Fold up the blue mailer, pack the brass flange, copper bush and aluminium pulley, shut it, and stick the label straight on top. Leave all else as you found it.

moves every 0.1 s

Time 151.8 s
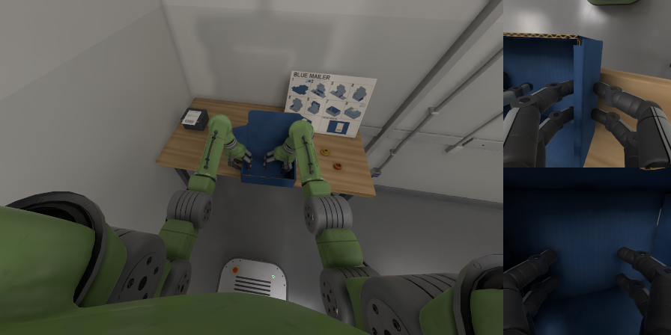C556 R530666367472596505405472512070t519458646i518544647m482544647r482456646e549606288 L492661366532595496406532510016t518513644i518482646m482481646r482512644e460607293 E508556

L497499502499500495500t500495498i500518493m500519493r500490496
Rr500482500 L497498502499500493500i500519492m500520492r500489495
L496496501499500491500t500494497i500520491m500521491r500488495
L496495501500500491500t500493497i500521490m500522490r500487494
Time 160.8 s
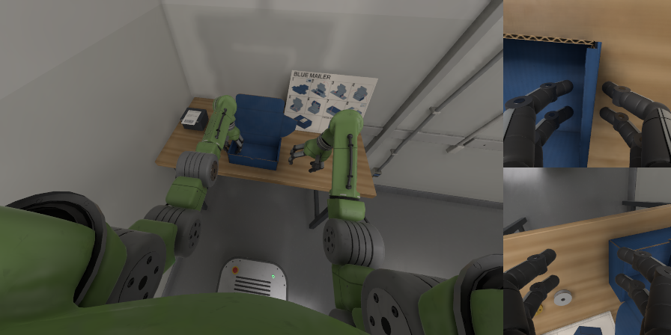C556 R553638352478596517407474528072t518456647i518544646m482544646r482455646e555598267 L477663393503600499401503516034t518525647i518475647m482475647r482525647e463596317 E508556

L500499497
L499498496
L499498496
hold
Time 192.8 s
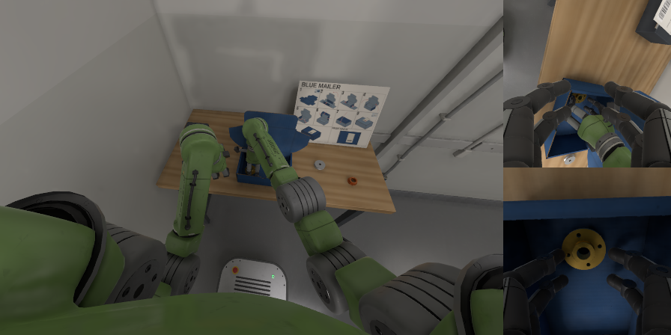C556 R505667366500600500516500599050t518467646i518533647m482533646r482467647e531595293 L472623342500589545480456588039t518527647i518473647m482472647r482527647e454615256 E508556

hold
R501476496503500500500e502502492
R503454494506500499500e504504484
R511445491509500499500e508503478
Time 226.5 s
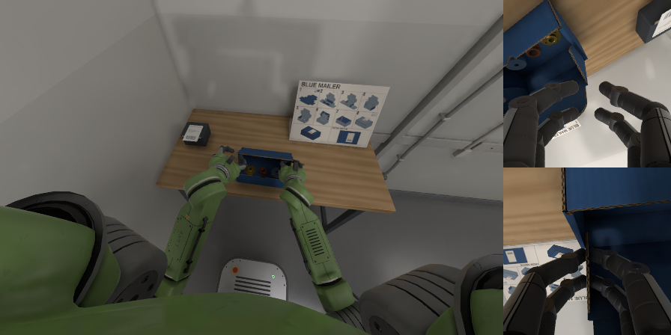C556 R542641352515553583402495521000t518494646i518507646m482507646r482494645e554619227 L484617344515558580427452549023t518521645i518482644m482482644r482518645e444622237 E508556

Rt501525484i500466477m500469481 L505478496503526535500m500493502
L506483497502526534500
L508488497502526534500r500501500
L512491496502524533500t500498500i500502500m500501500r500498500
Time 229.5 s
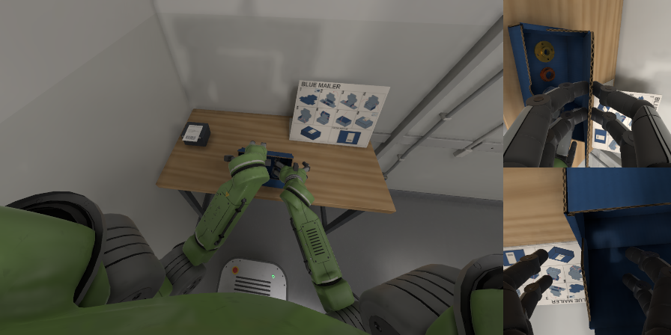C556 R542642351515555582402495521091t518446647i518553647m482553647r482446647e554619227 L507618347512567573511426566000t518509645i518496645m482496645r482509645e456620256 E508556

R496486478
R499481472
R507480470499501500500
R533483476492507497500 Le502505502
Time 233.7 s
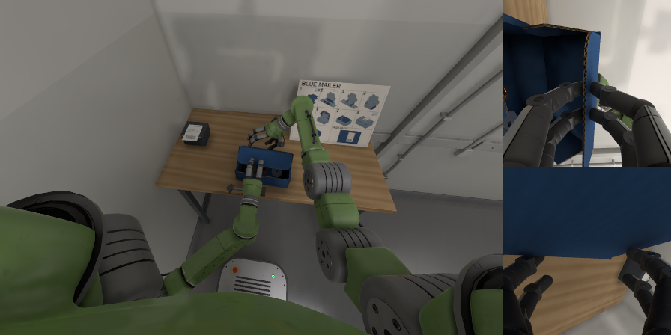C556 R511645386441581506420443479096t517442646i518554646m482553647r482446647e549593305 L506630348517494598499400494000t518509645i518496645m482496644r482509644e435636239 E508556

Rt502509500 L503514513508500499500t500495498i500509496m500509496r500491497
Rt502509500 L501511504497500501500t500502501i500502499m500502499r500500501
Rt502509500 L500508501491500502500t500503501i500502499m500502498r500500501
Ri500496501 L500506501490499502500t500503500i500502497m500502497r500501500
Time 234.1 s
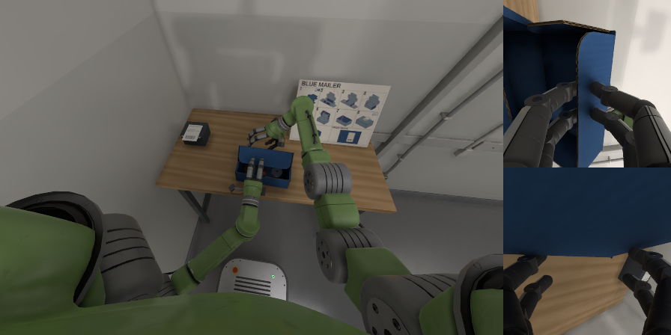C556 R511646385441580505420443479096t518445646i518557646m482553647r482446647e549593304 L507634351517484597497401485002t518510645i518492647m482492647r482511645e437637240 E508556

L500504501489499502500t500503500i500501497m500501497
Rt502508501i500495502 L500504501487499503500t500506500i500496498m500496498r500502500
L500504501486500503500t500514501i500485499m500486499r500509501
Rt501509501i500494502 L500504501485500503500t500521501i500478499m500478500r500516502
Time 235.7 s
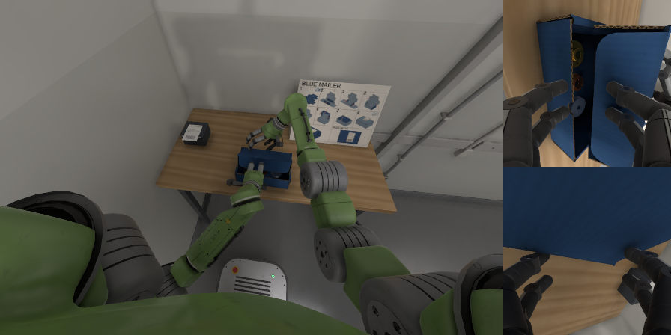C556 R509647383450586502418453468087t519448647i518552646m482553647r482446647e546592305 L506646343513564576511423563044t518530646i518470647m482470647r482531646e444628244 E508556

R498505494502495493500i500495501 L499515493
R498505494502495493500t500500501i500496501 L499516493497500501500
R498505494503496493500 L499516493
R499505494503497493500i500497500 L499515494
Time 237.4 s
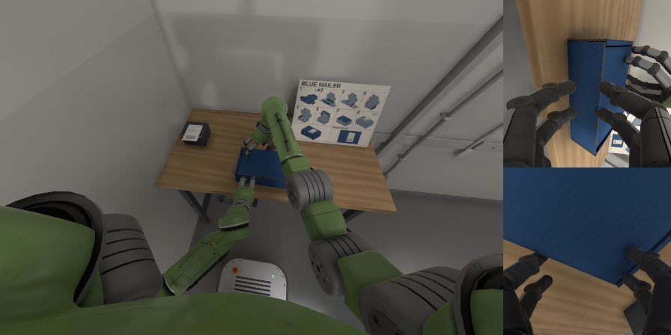C556 R507651382477597510412484455092t518447646i518555647m482553647r482446647e537596300 L496650331514557581510418556020t519518645i518482644m482483645r482518645e427625233 E508556

R499506498503501494500 L481493488509500499500t500505501i500495502m500494502r500505502
R499507498503501494500 Lt500508503i500491504
R499508498i500500501
Le500513500
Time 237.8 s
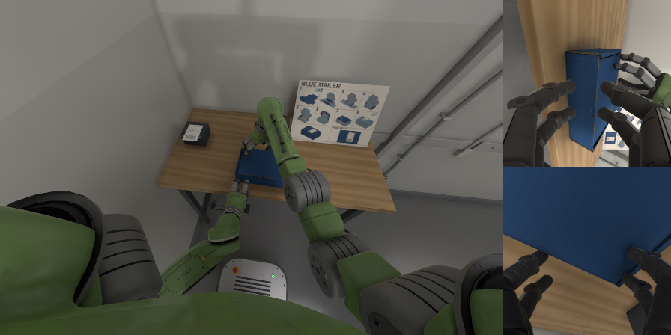C556 R507650382482598513411490455092t518447646i518555646m482553647r482446647e536597300 L492648329515550585509413549029t519523647i518478647m482478646r482523646e421622230 E508556

L500500500
hold
Ri500499502
hold
Ri500499502
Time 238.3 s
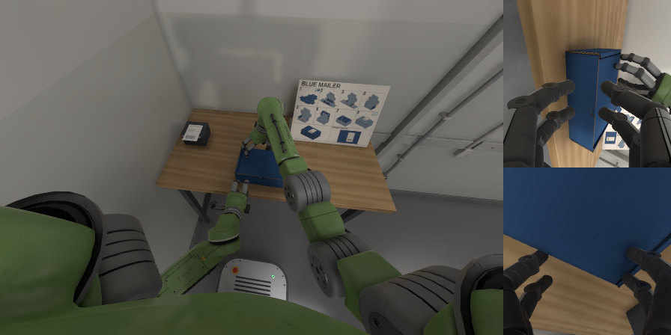C556 R507650382482598512412489455092t518447646i518555646m482553647r482446647e536597300 L492648329515550585509413549030t519523647i518477647m482477646r482523647e421624230 E508556

Ri500499502
L500501501
hold
hold
Ri500498502
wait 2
R500487501502499497500t500505500i500495500m500495500r500505500 L497497522503499499500t500497499i500503499m500502499r500497499
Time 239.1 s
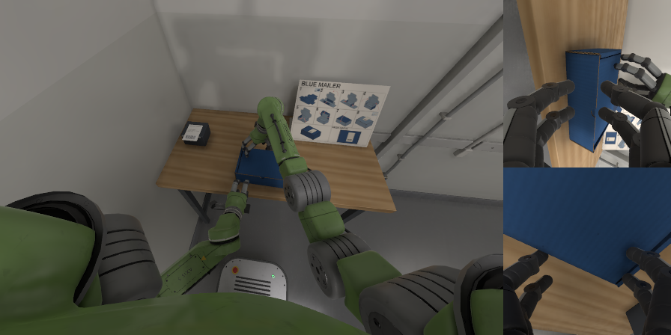C556 R507650382482598512412489455092t518447646i518555647m482553647r482446647e536596300 L492648329515550585509413549030t519523647i518477647m482477646r482523647e421624230 E508556

R502466502502496496500i500496500 L493494544505499499500t500494498i500508498m500508498r500492498
R511459499505488494500t500499501m500495500r500505500 L491491553507498499500t500498500i500503500m500502500r500498500
R524471489506480492500i500496500m500495500r500505500 L491490552507498499500t500496499i500507499m500506499r500494499
R540480479506475491500t500497500m500495500r500505500 L492489552507498499500t500502501i500497501m500498501r500503501
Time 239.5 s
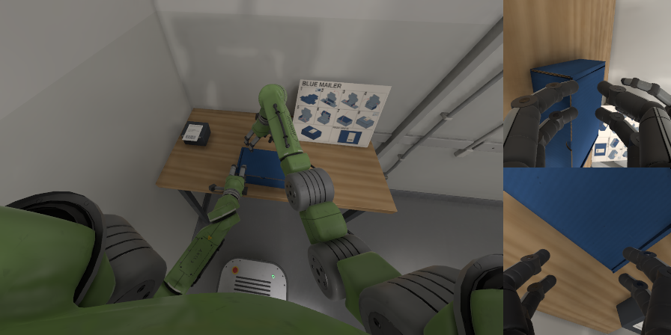C556 R512637380487598515420499440086t518447647i518550647m482548647r482452647e537593297 L489645348514543589506410542020t519519646i518483646m482481646r482518646e437629229 E508556

R552483473505474491500i500496500m500495500r500505500 L492489552507498500500
R563486468505475491500i500496500m500495500r500505500 L492491552507497500500m500496501
R569489465505475491500i500496500m500495500r500505500 L492491553508497499500
R571492463504475490500i500496500m500495500r500505500 L492491553507498499500
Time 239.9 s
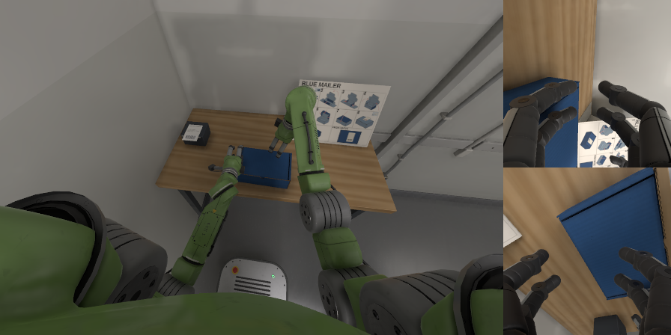C556 R536631368493598520447514416082t518447646i518545647m482542647r482458647e546600285 L485641371511533594504406533025t519520647i518480646m482480646r482521646e449633243 E508556

R571494463504475490500i500496500m500495500r500505500 L492491549507498499500
R566497463504477489500i500496500m500495500r500505500 L494493531
R560499464503482487500i500495500m500495500r500505500
R554501461502489484500i500495500m500495500r500505500
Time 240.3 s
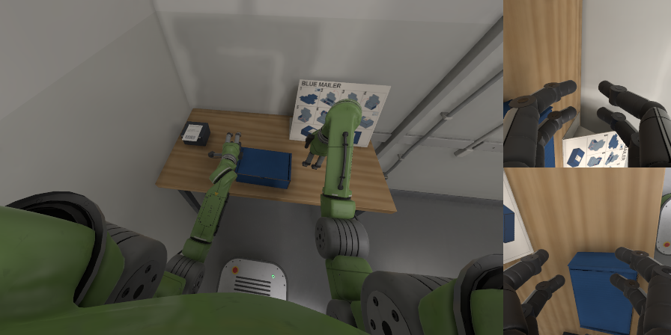C556 R563629353501597526479526406077t518447646i518540647m482536647r482463647e554607270 L483639385510528596503404528025t519521647i518480647m482479646r482521646e453634253 E508556

R549503459501495482500i500495500m500495500r500505500
R546506457501498481500i500495500m500495500r500505500
R543508458501499481500i500495500m500495500r500505500
R527506472500499487500i500494500m500495500r500505500
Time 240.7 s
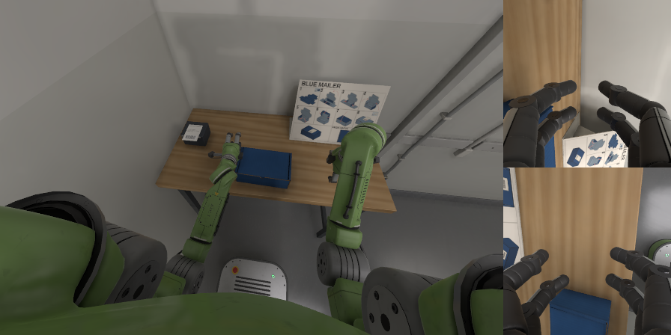C556 R583631336524592530492533406072t518447646i518535647m482531647r482469647e555617256 L483639385510528596503404527025t519521647i518480647m482479646r482521646e453634253 E508556

R510503489i500494500m500495500r500505500 L500500500
Ri500494499m500495500r500505500
Ri500494499m500495500r500505500
Ri500494500m500495500r500505500
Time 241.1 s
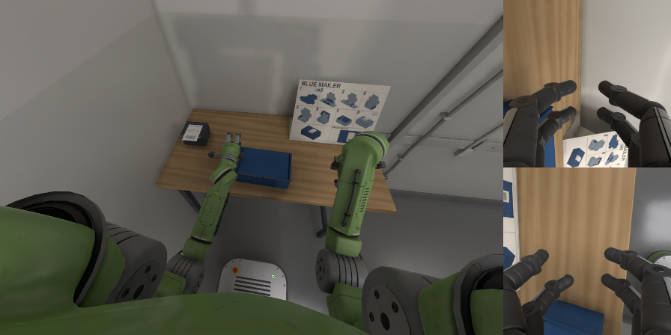C556 R586632334528592529494532405065t518447646i518528646m482525647r482475647e554619254 L483639386510528596503404528025t519521647i518480647m482479646r482521646e453634253 E508556

R500499498m500495500r500505500
Ri500495500m500495500r500505500 L500498497
Ri500495500m500495500r500505500
Ri500495500m500495500r500505500 L500499498
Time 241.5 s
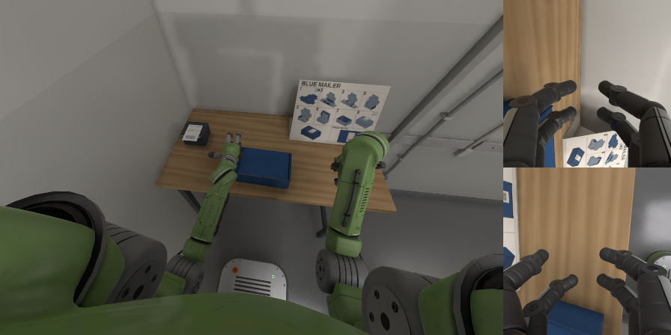C556 R586632334528592529494532405059t518447646i518522647m482519647r482481647e554619254 L483639385510528596503404527025t519521647i518480647m482479646r482521646e453634253 E508556

Ri500495500m500495500r500505500
Ri500495500m500495500r500505500
Ri500495500m500495500r500505500
Ri500495500m500495500r500505500
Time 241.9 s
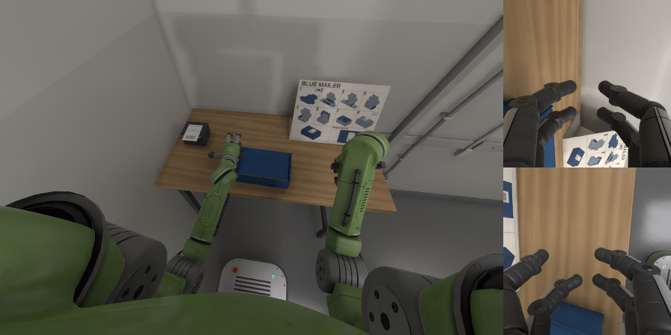C556 R586632334528592529494532405053t518447646i518516647m482513647r482486647e554619254 L483639385510528596503404527025t519521647i518480647m482479646r482521646e453634253 E508556

Ri500495500m500495500r500505500
Ri500495500m500494500r500505500
Ri500495500m500494500r500506500
Ri500495500r500505500 B500504504
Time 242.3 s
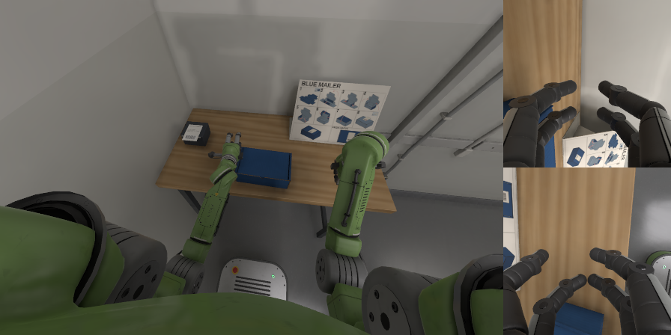C556 R586632334528592529494532405047t518447646i518510647m482507647r482492647e554619254 L483639385510528596503404527025t519521647i518480647m482479646r482521646e453634253 E508556

Ri500494500 B500516513
Rt500506500i500498499m500496498r500504498 B499531524
Rt500517500i500485492m500482491r500517491 B498543534
Rt500506500i500498500m500497499r500503499 B497550540
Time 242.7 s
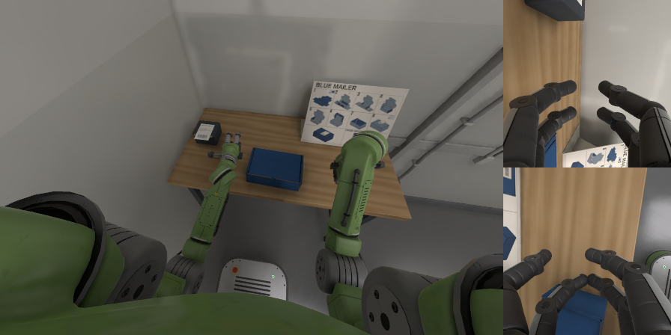C556 R584632334527592529494532405033t518454647i518503645m482506647r482494647e551619255 L481638385509528596503404527025t519521647i518480647m482479646r482521646e450634253 E508556

Rt500505500r500502500 B497552542
Rt500505500m500499500r500501500 B498548538
Rt500505500r500502499 B498537530
R506501498501500501500t500505500m500498499r500503499 B499522518
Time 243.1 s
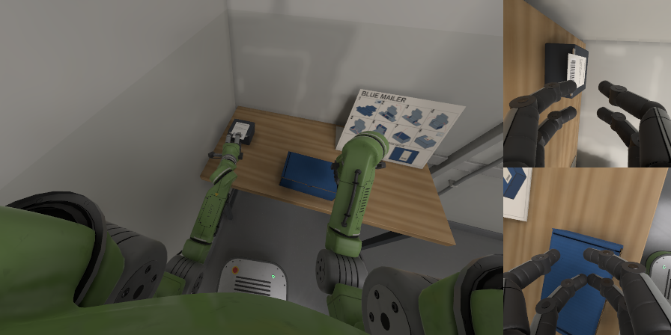C556 R587631333529591529494532405026t518462647i518504646m482507648r482493648e557619253 L484639385510528596502404528025t519521647i518480647m482479646r482521646e456634252 E508556

Rt500505500
hold
Rt500505500m500497499
Rt500505500
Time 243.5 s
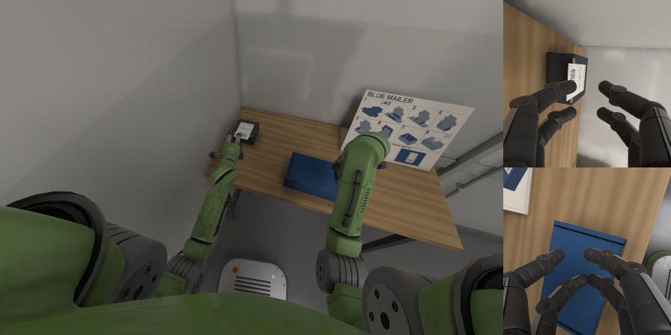C556 R586632334527592530493532406021t518467647i518504647m482507648r482493648e553619254 L483638385510528596503404527025t519521647i518480647m482479646r482521646e452634253 E508556

Rt500505500
Rt500505500
Rt500505500
Rt500505500
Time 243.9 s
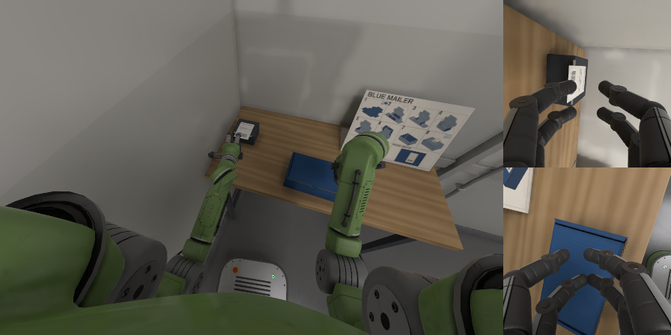C556 R586632334528591530494532406014t518473647i518504647m482507648r482493648e555619254 L484639385510528596502404527025t519521647i518480647m482479646r482521646e454634253 E508556

Rt500505500
Rt500505500
Rt500505500
Rt500505500
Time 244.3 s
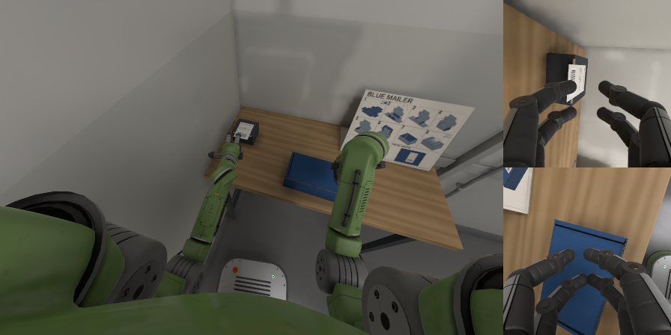C556 R586632334528591530494532406008t518480647i518504647m482507648r482493648e554619254 L483639385510528596503404527025t519521647i518480647m482479646r482521646e452634253 E508556

Rt500505500
Rt500505500
Rt500505500
Rt500505500e499496498 L500505501e500493501
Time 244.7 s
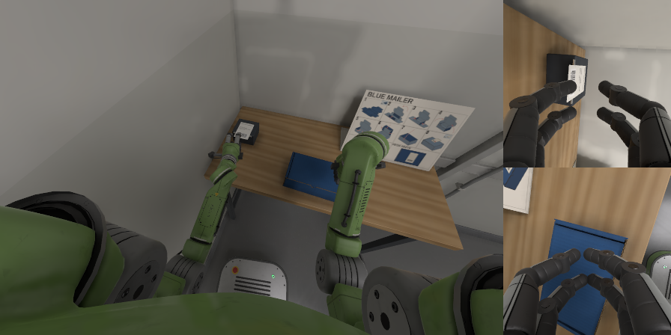C556 R586632334528591530494532406002t518486647i518504647m482507648r482493648e554619254 L483639385510528596503404527025t519521647i518480647m482479646r482521646e453634253 E508556

Rt500505500 L501522507t500496499i500506499m500505499r500495499e502496505
Rt500505500 L502534515t500497500i500502500m500502500r500497500
Rt500505500 L504531521t500497499i500504499m500503499r500496499
Rt500506500 L506517525t500501501i500499501m500499501r500501501
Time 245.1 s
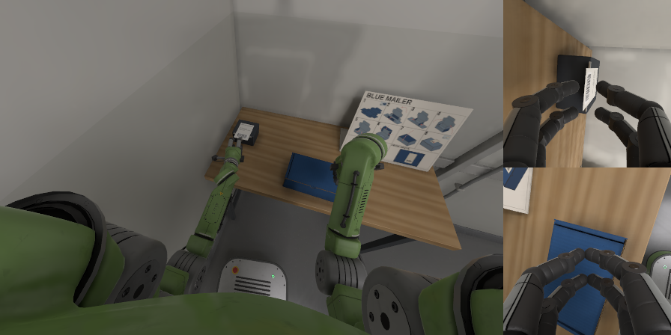C556 R586633334528591530494532406000t518491647i518505647m482507648r482493648e554620254 L484651391510527596503404527019t519517646i518483646m482482646r482518646e454636258 E508556

Rt500508496i500488494m500486493r500514493 L507508524t500499500i500501500m500501500r500499500
Ri500488494m500487494r500513494 L507502521t500495499i500507498m500506498r500493498
Rt500503498i500493497m500493497r500507497 L506500518t500499500i500501500m500502500r500499500
Ri500495498 L505500514i500499501m500500501
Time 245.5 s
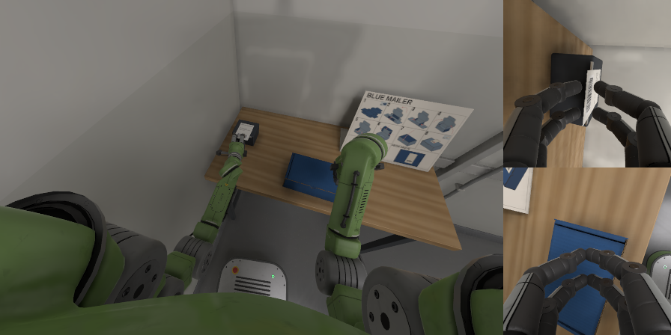C556 R586633334528591530494532406000t518493646i518504646m482506647r482494647e554620253 L487653401510527596503404527013t519515646i518486645m482485645r482514645e457635267 E508556

L503500508
Rt500503498m500494497r500506497
Li500499500
Lt500496500i500504500m500504500r500497500
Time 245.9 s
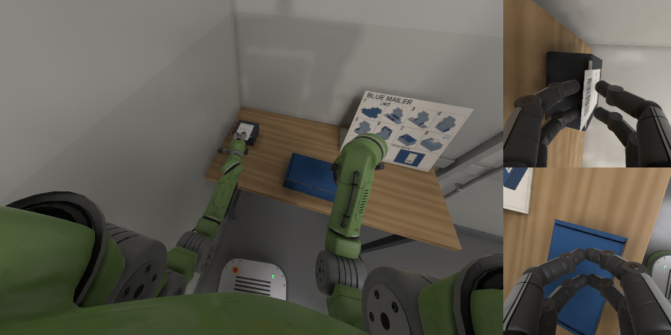C556 R586633334528591530494532406000t518492646i518505647m482506647r482494647e554620253 L488654403510528596503404527017t519517646i518483647m482483647r482517646e458635269 E508556

Rm500494497 Lt500495500i500506500m500505500r500496500
Lt500495500m500505500r500496500
Lt500495500i500506500m500505500r500496500
Rr500505498 Lt500495500i500506500m500505500r500496500
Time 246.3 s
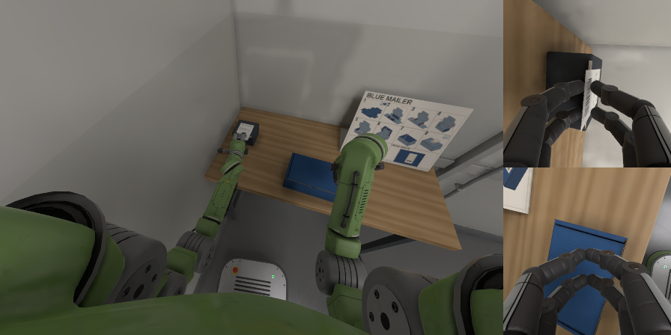C556 R586633334528591530494532406000t518492646i518505647m482506647r482494647e554620253 L488654403510528596503404527004t519510647i518490647m482489647r482512646e458635270 E508556

Ri500496498m500495498 Lt500495500i500506500m500505500r500496500
Lt500495500i500505499m500505500r500496500
Lt499500500m500505500r500496500
Rt500503499m500495497r500505497 Li500502499r500496500
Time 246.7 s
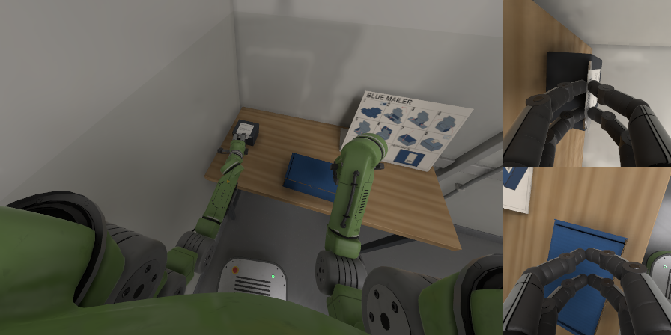C556 R586633334528591530494532406000t518492646i518505646m482506647r482494647e554620253 L488654403510528596503404527000t518508647i518493647m482493647r482508647e458635270 E508556

Lt500497498i500504498m500503498r500498499
Lt500491496i500510495m500509495r500493496
Rr500504498 Lt500487494i500515492m500515492r500487493
Rm500496498 Lt500487494i500517491m500517491r500485492
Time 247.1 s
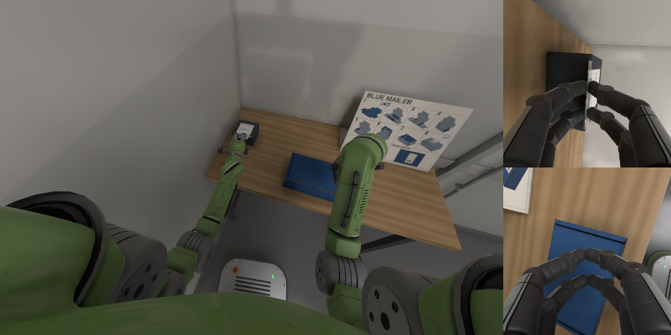C556 R586633334528591530494532406000t518492646i518505646m482506646r482494646e554620253 L488654403510528596503404527000t518506646i518495646m482495646r482507646e458635269 E508556

Li500517492m500516492r500486493
hold
Li500516492
hold
Rt500502498r500504498
L499499498500500500500
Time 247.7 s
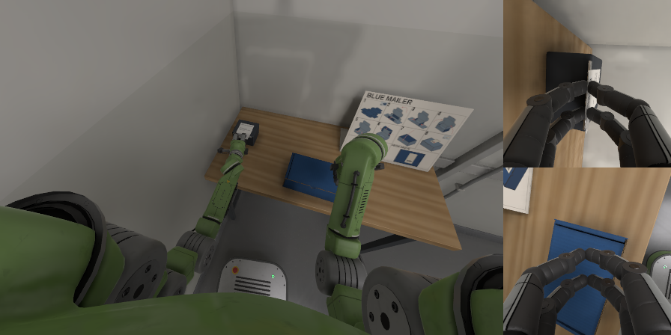C556 R586633334528591530494532406000t518492646i518505646m482507646r482494646e554620253 L488654403510528596503404527000t518506646i518495646m482495646r482506645e458635270 E508556

hold
Rt500503499i500497498
L499497498
L499490498
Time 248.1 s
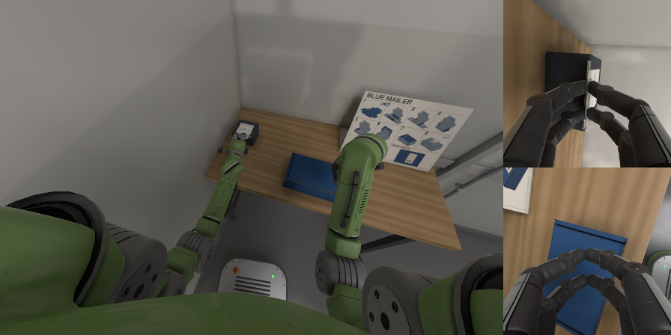C556 R586633334528591530494532406000t518492646i518504646m482506646r482494646e554620253 L488653403510528596503404527000t518506646i518495646m482495646r482506645e458635269 E508556

L499482497
Rr500503498 L499476496
L499472496
L499468496
